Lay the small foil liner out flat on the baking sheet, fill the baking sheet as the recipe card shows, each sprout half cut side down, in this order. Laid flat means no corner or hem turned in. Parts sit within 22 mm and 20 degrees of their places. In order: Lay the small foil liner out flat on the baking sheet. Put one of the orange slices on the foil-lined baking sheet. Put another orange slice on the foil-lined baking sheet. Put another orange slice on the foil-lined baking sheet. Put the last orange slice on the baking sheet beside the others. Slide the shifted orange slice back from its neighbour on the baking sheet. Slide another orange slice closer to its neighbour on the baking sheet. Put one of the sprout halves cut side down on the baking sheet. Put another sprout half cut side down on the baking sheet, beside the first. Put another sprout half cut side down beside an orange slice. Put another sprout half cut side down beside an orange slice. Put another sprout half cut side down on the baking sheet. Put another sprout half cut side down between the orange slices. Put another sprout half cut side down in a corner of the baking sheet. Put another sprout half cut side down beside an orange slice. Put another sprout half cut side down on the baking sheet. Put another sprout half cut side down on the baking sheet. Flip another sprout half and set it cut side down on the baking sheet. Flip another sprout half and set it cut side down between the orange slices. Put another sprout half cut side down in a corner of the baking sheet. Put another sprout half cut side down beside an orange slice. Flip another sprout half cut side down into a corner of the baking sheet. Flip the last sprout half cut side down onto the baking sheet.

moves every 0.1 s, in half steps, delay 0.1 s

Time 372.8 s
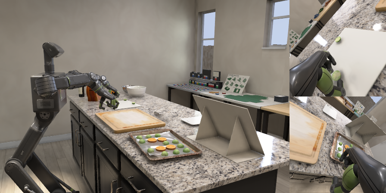C510 R446589625500600500599500512030t515516607i516578608m506544574r490541566l479539559e379542557 L421619861500600500401500487030t516484607i516422608m507456574r490460566l478461560e337557816

hold
L498496499
hold
hold
L506506507
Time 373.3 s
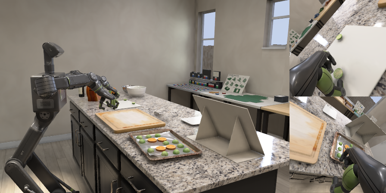C510 R445589625500600500599500512030t515516607i516578608m506544574r490541566l479539559e379542557 L420621863500600500401500487030t516484607i516422608m507456574r490460566l478461560e339557816

L511516516
L511528518
L508534512
L502530506
L499520502
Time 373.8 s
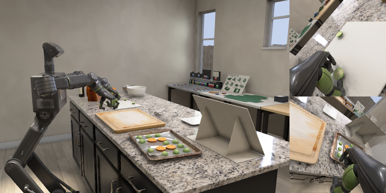C510 R446589625500600500599500512030t515516607i516578608m506544574r490541566l479539559e379542557 L423628867500600500401500487030t516484607i516422608m507456574r490460566l478461560e348559815

L498508499
hold
hold
Lt501495500i501506500
Lt501488500i501512500
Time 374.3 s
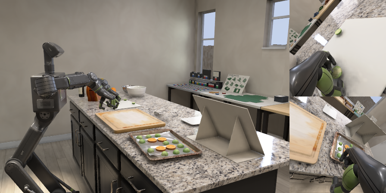C510 R446589625500600500599500512030t515516607i516578608m506544574r490541566l479539559e378542557 L423630867500600500401500487030t516484607i516423608m507456574r490460566l478461560e349560815

Li501512500
Lt501491499i501512500
Lt499503499i500501499
Lt500503498i501502497m500500498r500500498l501499498
Lm500500497r500500497
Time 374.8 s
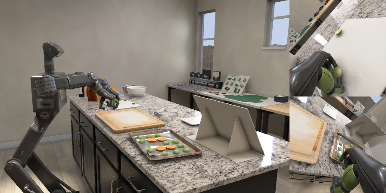C510 R446589625500600500599500512030t515516607i516578608m506544574r490541566l479539559e379542557 L423630867500600500401500487019t516478607i517432609m507456574r490460566l478461560e349560815

L498498499t501496499i501504499l501500497
Lm500500497r500500497l500500498
Lm500500497r500500497l500500498
Lm500500497l500500498
Lt500499499m500500497r500499498l500499498
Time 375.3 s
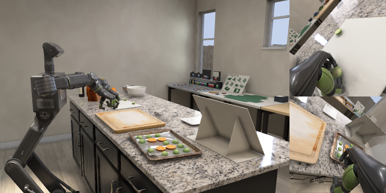C510 R446589625500600500599500512030t515516607i516578608m506544574r490541566l479539559e379542557 L423630867500600500401500487017t517477606i518433608m507456569r490460561l479461556e349560815

Ll500499498
L499494498
hold
hold
hold
R502498522507504509500 L497472497
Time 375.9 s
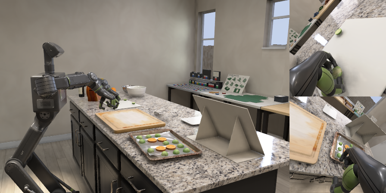C510 R446589625500600500599500512030t515516607i516578608m506544574r490541566l479539559e379542557 L423630867500600500401500487018t517477606i518433608m507456567r490459560l479460554e349560815

R508500550514508519500 L498444492
R516502577524512533500 L504420476496498499500
R521504596532516545500 L511410451490498501500
R522504600537518550500e579478567 L519422422486496502500
R519506596540520553500e570492563 L526440395484492502500
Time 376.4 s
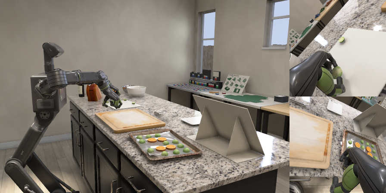C510 R448590641477596517597522505030t515516607i516578608m506544574r490541566l479539559e392535567 L424615862500600497401500486018t517477606i518433608m507456567r490459560l479460554e342556816

R517506589540522553500 L529456382480492502500
R516506585540522553500 L530462379478492502500
R515508583540522553500 L531468381476490503500
R515510581541522555500 L533468381475490501500
R512510580541522555500 L532470379473490501500
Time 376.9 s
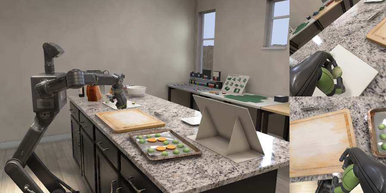C510 R452591671441556558572570505030t515516607i516578608m506544574r490541566l479539559e412542585 L434602828500597477403495478018t517477606i518433608m507456567r490459560l479460554e337555816

R510508578540522553500 L530468379473490501500
R508510581542522553500e533566545 L530468379473490501500e526482497
R508510581540522553500 L531468381473488501500e532476495
R508510585541522555500 L532468379473488501500
R508510587540522553500 L531470381474490503500
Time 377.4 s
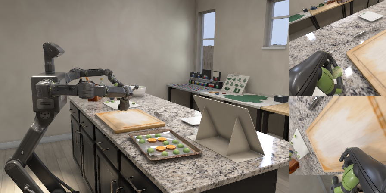C510 R455591692439504579536590523030t515516607i516578608m506544574r490541566l479539559e420556595 L443595798502590457405489471018t517477606i518433608m507456567r490459560l479460554e342551815

R507510591540520553500 L531470381476490503500
R506510596540520553500 L531470381477490500500
R505506605539522556500 L531470381477492500500e551472483
R503498612538522554500 L529470382480492502500e556464478
R499484604533518545500 L526472395484492501500e554468476
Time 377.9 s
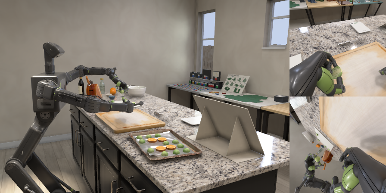C510 R459592719468449579496585553030t515516607i516578608m506544574r490541566l479539559e422580612 L453587765506578438408480466018t517477606i518433608m507456567r490459560l479460554e354545813

R496472588524514533500 L520476411487494499500e547474476
R495466564513508517500 L516482431490496501500
R494470537 L510486454494498500500
R494480516500502500500 L504490476
R495490504 L499496490
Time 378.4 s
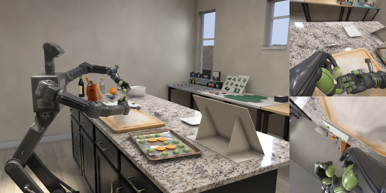C510 R460586740491429570483570569030t515516607i516578608m506544574r490541566l479539559e421589628 L459582744508571430410476464018t517477606i518433608m507456567r490459560l479460554e365539807

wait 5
L498498499
hold
hold
hold
R499478511
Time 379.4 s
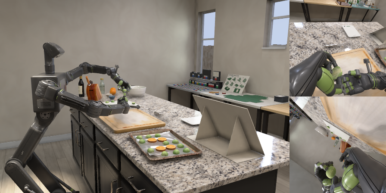C510 R459585740491429570483570569030t515516607i516578608m506544574r490541566l479539559e421589628 L459582743509571430410476465018t517477606i518433608m507456567r490459560l479460554e365539807

R500460523
R497458528e510472526
R494468524
R495480512
hold
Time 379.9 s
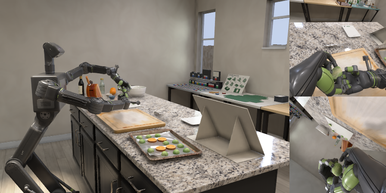C510 R459578746491429570483570569030t515516607i516578608m506544574r490541566l479539559e422584633 L459582744509571430410476465018t517477606i518433608m507456567r490459560l479460554e365539807

hold
Rt501503499i501494500
Rt502511499i502488500
Rt502512499i502488500
Rt501511500i501488500
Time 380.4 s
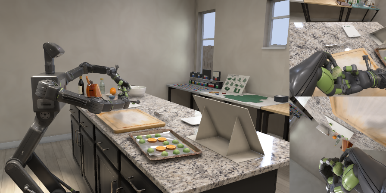C510 R459577746491429570483570569024t516519607i517573608m506544574r490541566l479539559e422584633 L459582743509571430410476465017t517477606i518433608m507456567r490459560l479460554e365539807

Rt500502500i500498499
Rt499498499i500496497m500500498r500500499l500500499
Rm500500497r500500497l500500497 L497500497
hold
Rt500500499m500500497r500500497
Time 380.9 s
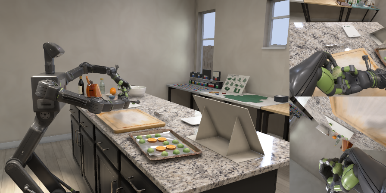C510 R459577746491429570483570569020t516522607i517570608m506544573r490541565l479539558e422584633 L459582743509571430410476465018t518477606i518433608m507456567r490459560l479460554e365538807

Rm500500497r500500497l501501498
Rm500500497l501501498
Rm500500497r500501498 Lt499499500r500499499
Rm500500497r500501498l500501498 Li500501500r500500499
Lt500501500i500499500r500501500
